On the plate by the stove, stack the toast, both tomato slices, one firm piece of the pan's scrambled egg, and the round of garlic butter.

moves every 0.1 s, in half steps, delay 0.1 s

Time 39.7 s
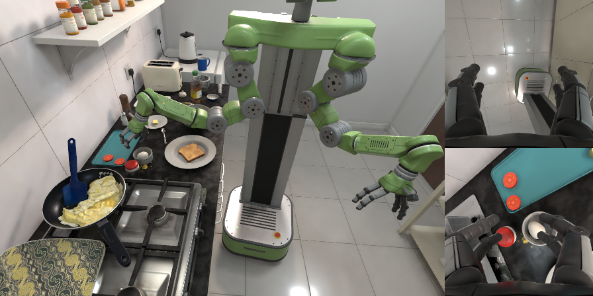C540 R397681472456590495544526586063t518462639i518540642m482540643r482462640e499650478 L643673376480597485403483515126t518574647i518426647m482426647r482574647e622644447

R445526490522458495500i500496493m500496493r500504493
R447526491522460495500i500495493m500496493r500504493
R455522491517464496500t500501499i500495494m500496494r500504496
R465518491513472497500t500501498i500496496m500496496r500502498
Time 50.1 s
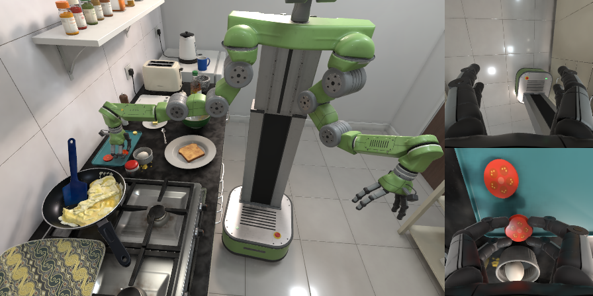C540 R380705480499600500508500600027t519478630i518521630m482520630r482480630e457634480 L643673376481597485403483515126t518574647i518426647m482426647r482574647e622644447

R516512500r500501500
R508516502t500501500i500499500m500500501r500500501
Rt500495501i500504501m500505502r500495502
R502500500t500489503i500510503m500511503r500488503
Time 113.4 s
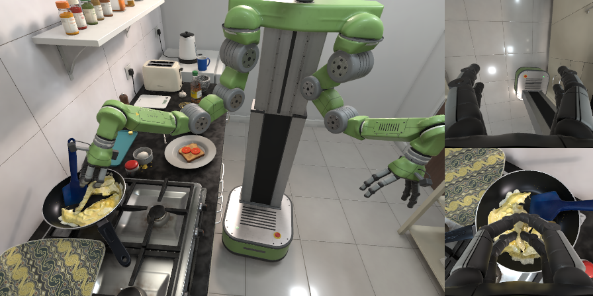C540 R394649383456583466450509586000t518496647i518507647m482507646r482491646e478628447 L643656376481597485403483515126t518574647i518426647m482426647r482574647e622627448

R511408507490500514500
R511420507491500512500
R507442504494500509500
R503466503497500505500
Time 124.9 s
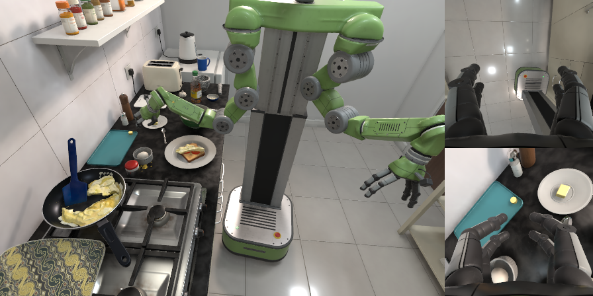C540 R399679516450578538578521559037t518473647i518526647m482526647r482474647e503652482 L643656376480597485403483515126t518574647i518426647m482426647r482574647e622627447

R406502544519552482500r500499500
R424502538516544486500
R446498527511532488500
R471498515508518494500
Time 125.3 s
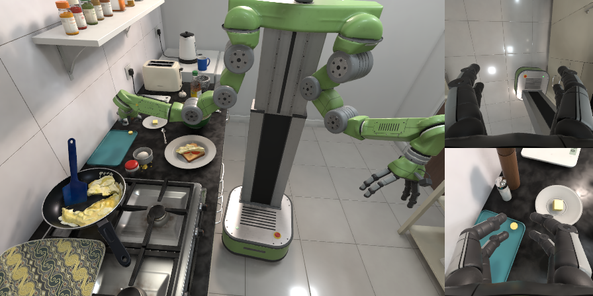C540 R380680526480576562596504527039t518473647i518527647m482527647r482473647e469639482 L643656376481597485403483515126t518574647i518426647m482426647r482574647e622627447

R492498506
Re496506501
hold
hold
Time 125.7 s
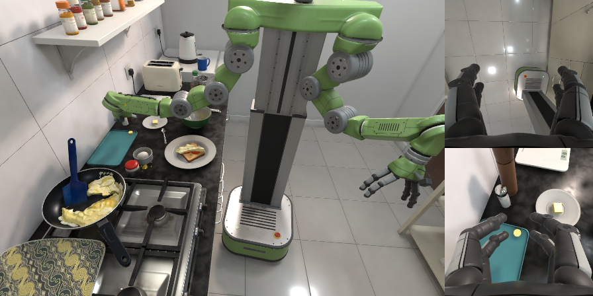C540 R376680528487574566598500519039t518473647i518527647m482527647r482473647e461633483 L643656376481597485403483515126t518574647i518426647m482426647r482574647e622627447

hold
hold
hold
R504496501
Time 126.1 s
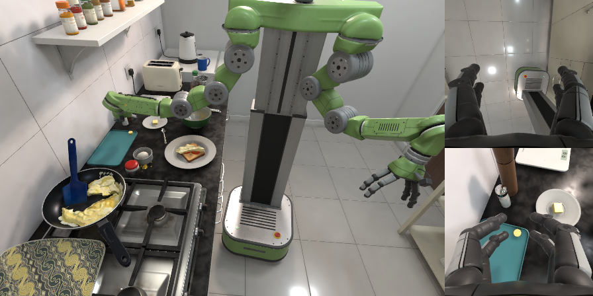C540 R376680528487574566598500520039t518473647i518527647m482527647r482473647e461633483 L643656376481597485403483515126t518574647i518426647m482426647r482574647e622627447

R506496501
hold
hold
hold
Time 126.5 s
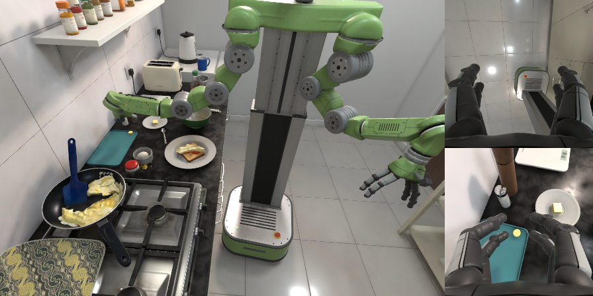C540 R376680528487574566598500520039t518473647i518527647m482527647r482473647e462634483 L643656376481597485403483515126t518574647i518426647m482426647r482574647e622627447

R502504500e498506500 L502504500
R502516500e498520500 L502518500e498516501
R502532500e498536500 L502534500e500534500
R502544500e498548500 L502546500e500548500
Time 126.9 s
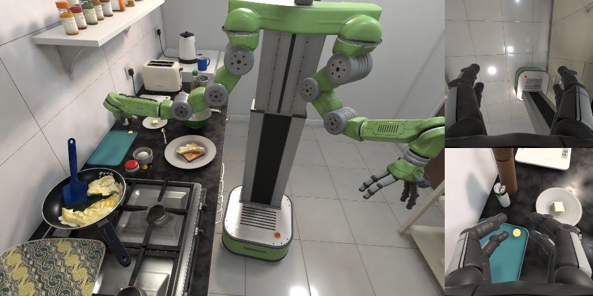C540 R376683528487574566598500520039t518473647i518527647m482527647r482473647e462636483 L643659376481597485403483515126t518574647i518426647m482426647r482574647e622628448

R502548500e498552500 L502550500e500552500
R502542500e498548500 L502546500e500546500
R502530500e498534500 L504534501e500532500
R502514500e498516500 Le500516500
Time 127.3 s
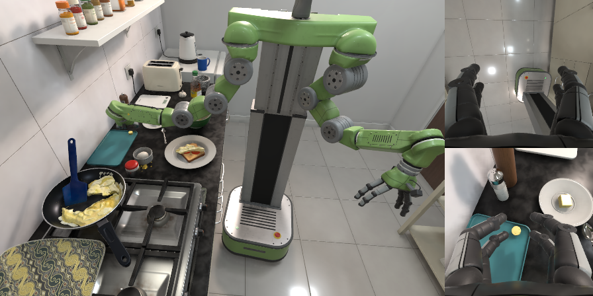C540 R376693528487574566598500520039t518473647i518527647m482527647r482473647e462646483 L643669376481597485403483515126t518574647i518426647m482426647r482574647e622639447

Re500502500
L501500502
hold
hold
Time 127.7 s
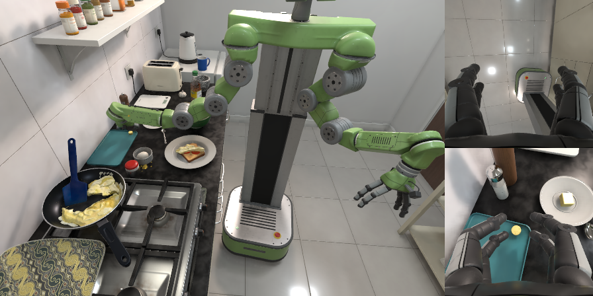C540 R376694528487574566598500520039t518473647i518527647m482527647r482473647e462648483 L643670376481597485403483515126t518574647i518426647m482426647r482574647e622641447

R498514510500506500500t500502500i500499500m500499500r500501500
R494528517500512500500t500503500i500497500m500497500r500503500
R491532518500512500500i500495499m500495499r500504499 L502500500
R492532516500510500500t500505499i500491498m500491498r500508498
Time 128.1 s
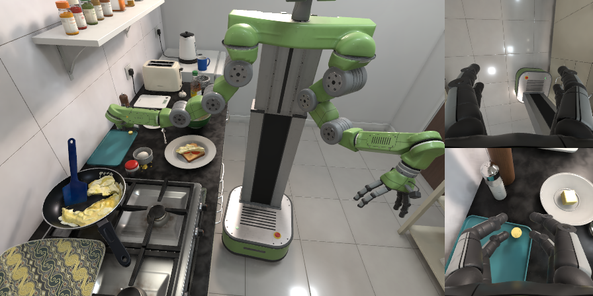C540 R375698530491574566599500514035t518475647i518526647m482526647r482474647e459646483 L643670376481597485403483515126t518574647i518426647m482426647r482574647e622641448

R498532510t500501500i500499500m500498500r500501500
R501526502t500504499i500495499m500495499r500505499
R502514500498500501500t500501501i500502501m500502501r500499501
Rt500503499i500496499m500495499r500503499
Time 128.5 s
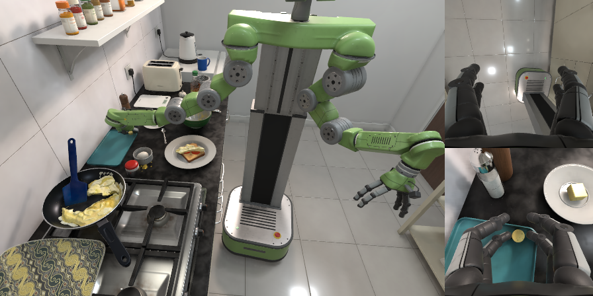C540 R374704532493574567599500511027t518478646i518521646m482521646r482479646e454642484 L643670376481597485403483515126t518574647i518426647m482426647r482574647e622641447

Rt500499501i500502501m500501501r500499501
Rt500502500i500498500m500499500r500501500
Rt500501500m500499500
Rt500505498i500493498m500493498r500506498
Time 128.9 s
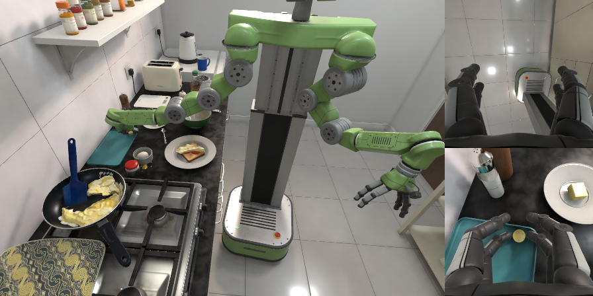C540 R374704532493575566599500511025t518479647i518520646m482521646r482480646e454641484 L643670376481597485403483515126t518574647i518426647m482426647r482574647e622641447

Rt500505498i500492498m500491498r500508498
Rm500491498
Rt500503500i500496499
Rm500492498
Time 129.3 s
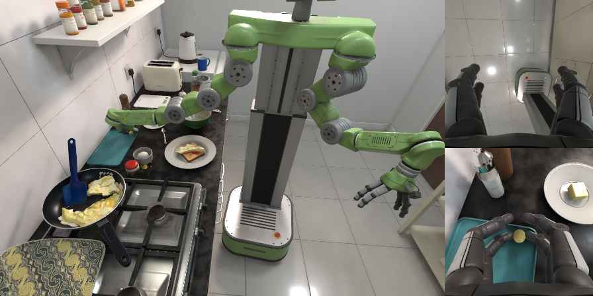C540 R374704532493575566599500511012t518485645i518512644m482518645r482483645e454641484 L643670376481597485403483515126t518574647i518426647m482426647r482574647e622641447

Rt500502500i500498499r500506498
Rt500502500i500498500r500507499
Rt500496502i500506503m500500502r500499502
R504502499i500507503
R504494499
R506482500m500500501
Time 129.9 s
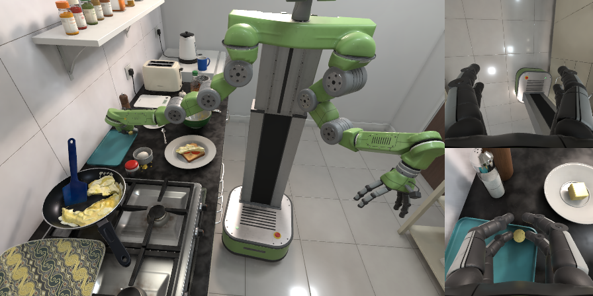C540 R374703532493575566599500511016t518483646i518515646m482518647r482482647e454642484 L643670376481597485403483515126t518574647i518426647m482426647r482574647e622641447

R508466500
R515458498
R516460496m500499499
R513470497r500502500
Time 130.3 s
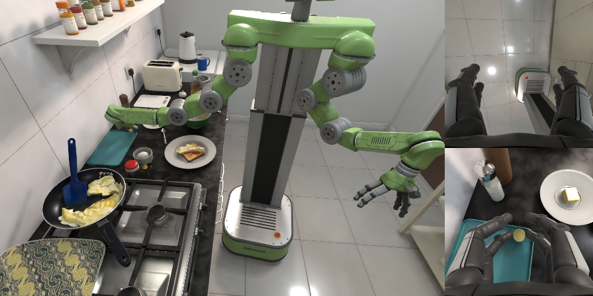C540 R376698531493575566599500511020t518482647i518518647m482519648r482481647e457644484 L643670376481597485403483515126t518574647i518426647m482426647r482574647e622641447

R508482500
Rm500499499r500502499
Rm500498499r500502499
hold
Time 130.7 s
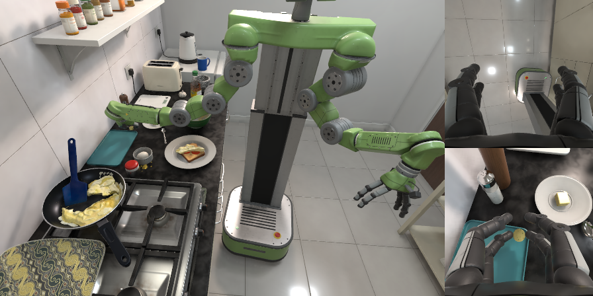C540 R377694531493575566599500511020t518482647i518518647m482519647r482481648e459645484 L643670376481597485403483515126t518574647i518426647m482426647r482574647e622641447

R504498499500498500500r500502499
R517494492499492504500
R533488484494482507500
R556478473491468512500m500497499
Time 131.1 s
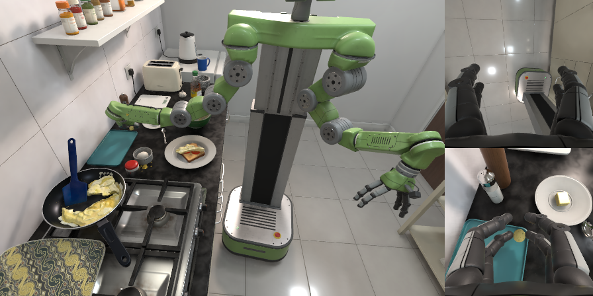C540 R378694530491575566599501513020t518482647i518518647m482519647r482482647e461647483 L643670376481597485403483515126t518574647i518426647m482426647r482574647e622641447

R577472466488458515500r500502499
R590470461485452519500
R593472458485448519500r500503499
R593476458485446519500
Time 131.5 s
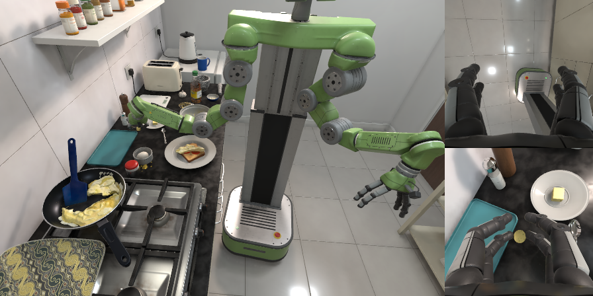C540 R392689522465578552590514540020t518482647i518518647m482518647r482482647e488662482 L643670376481597485403483515126t518574647i518426647m482426647r482574647e622641447

R592480455485448519500
R592486453489448512500
R590490453497450503500
R590496453506452491500e585500476
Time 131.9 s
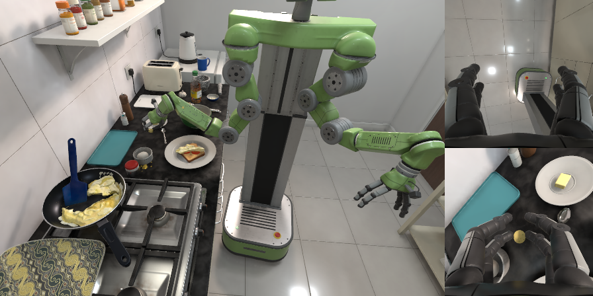C540 R411684512440576526566529569020t518482647i518518647m482518646r482482646e517667480 L643670376481597485403483515126t518574647i518426647m482426647r482574647e622641447

R591502451515454483500m500497499e571494479
R589506450518454480500e569486480
R587510450520456480500e570480485
R582516453518458480500
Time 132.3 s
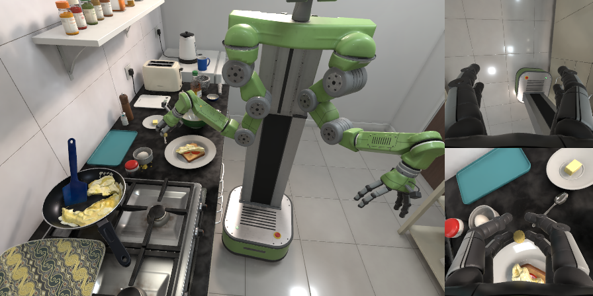C540 R431684501441580512541517590020t518482647i518518647m482518646r482482646e535666475 L643670376481597485403483515126t518574647i518426647m482426647r482574647e622641447

R577516458515462481500
R558512467512470485500r500503499
R538510479509480490500
R519506490503490495500m500497500
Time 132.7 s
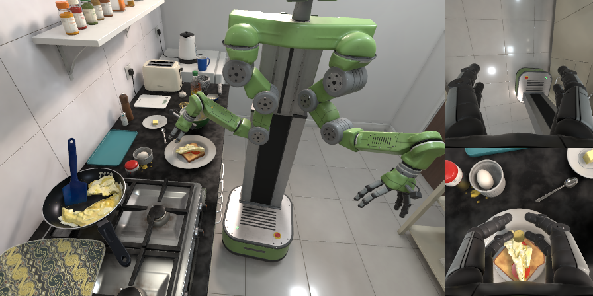C540 R447687492448585507516502599020t518482647i518518647m482518646r482482646e549661473 L643670376481597485403483515126t518574647i518426647m482426647r482574647e622641447

hold
hold
R498502501
hold
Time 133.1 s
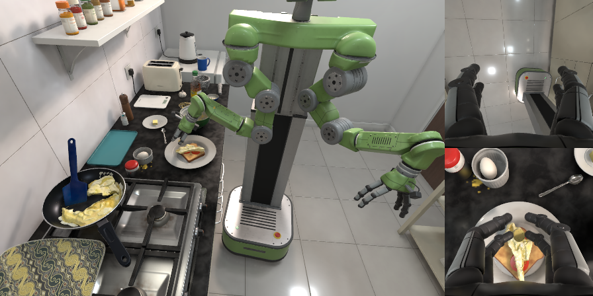C540 R449687490450586506512500599020t518482647i518518647m482518647r482482646e551660473 L643670376481597485403483515126t518574647i518426647m482426647r482574647e622641447

R505506497
R517512492r500503500
R523520489
R524524488m500496499
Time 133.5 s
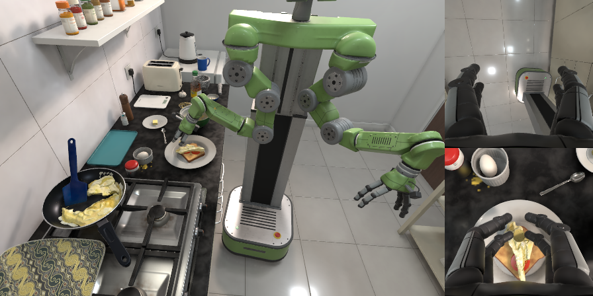C540 R450689490450587506512500599020t518482647i518518647m482518647r482482646e553660473 L643670376481597485403483515126t518574647i518426647m482426647r482574647e622641447

R519526490
R509524496
R502518499t500495500i500505500m500502499r500498499
Rt500493500i500507500m500506499r500495499
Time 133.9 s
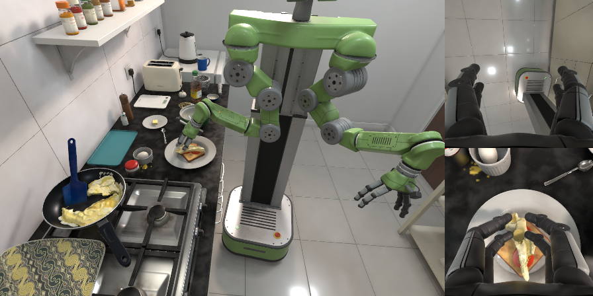C540 R454694488450586506512500599020t518482647i518518647m482518647r482482647e559658474 L643670376480597485403483515126t518574647i518426647m482426647r482574647e622641447

Rm500507499r500494499
R500502502r500495500
hold
Rm500501501
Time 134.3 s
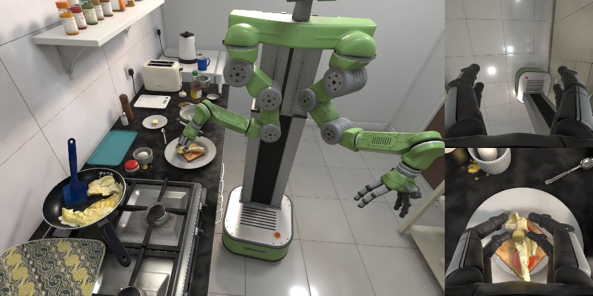C540 R454695487450586506512500599033t518475647i518524647m482524646r482477646e560658474 L643670376481597485403483515126t518574647i518426647m482426647r482574647e622641447

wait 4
R498500501
hold
hold
hold
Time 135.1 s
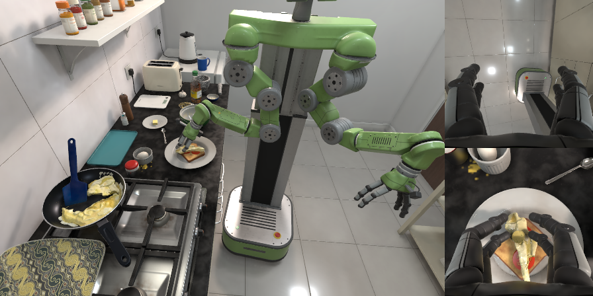C540 R454695487450586506512500599034t518475647i518525647m482525647r482476646e560658474 L643670376480597485403483515126t518574647i518426647m482426647r482574647e622641447

R496484501501500502500t500498500i500502500m500502500r500498500
R493466502501500504500r500497500
R483450504500500506500t500496500i500504500m500504500r500496500
R470442505500500508500t500498500i500502500m500502500r500498500
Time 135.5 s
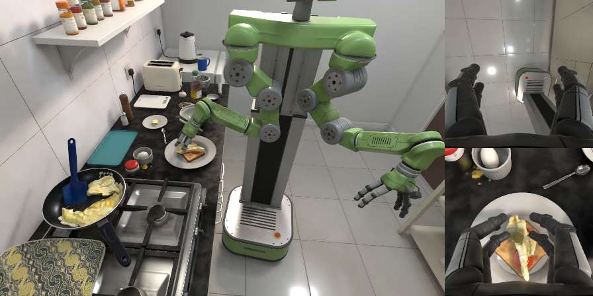C540 R453690488448585507512500599037t518473647i518526647m482526647r482474646e559658474 L643670376481597485403483515126t518574647i518426647m482426647r482574647e622641447

R453428505501500511500t500495500i500505500m500505500r500495500
R443420506503500513500t500498500i500502500m500502500r500498500
R438416509503500513500t500495500i500506500m500506500r500494500
R442424508501500513500t500499500i500502500m500502500r500498500
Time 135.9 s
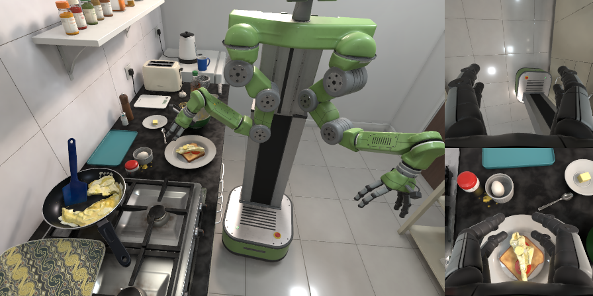C540 R443674489441580508512499599045t518469647i518530647m482530647r482470647e549660476 L643670376480597485403483515126t518574647i518426647m482426647r482574647e622641447

R457440506499500510500t500496500i500505500m500505500r500495500
R472460505500500506500
R487478503
R496492501
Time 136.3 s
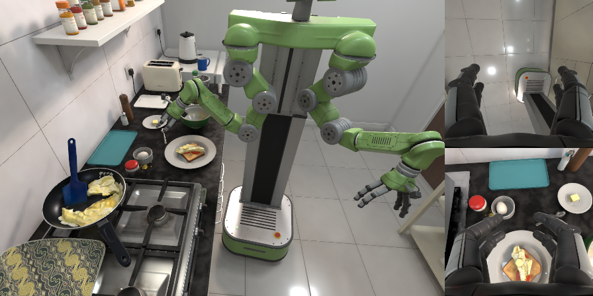C540 R434663490436577508512499599053t518466647i518534647m482534647r482466646e536661477 L643670376481597485403483515126t518574647i518426647m482426647r482574647e622641447

hold
hold
hold
hold
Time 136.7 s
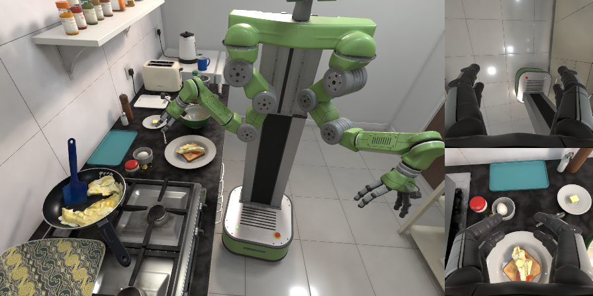C540 R434663490436577508512499599054t518465647i518535647m482535647r482465646e535661477 L643670376481597485403483515126t518574647i518426647m482426647r482574647e622641447

hold
hold
hold
hold
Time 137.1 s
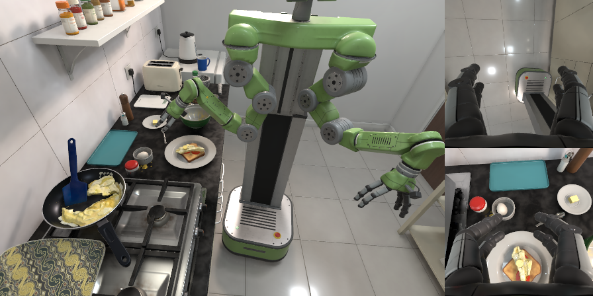C540 R434663490436577508512499599054t518465647i518535647m482535647r482465646e535661477 L643670376481597485403483515126t518574647i518426647m482426647r482574647e622641447

done
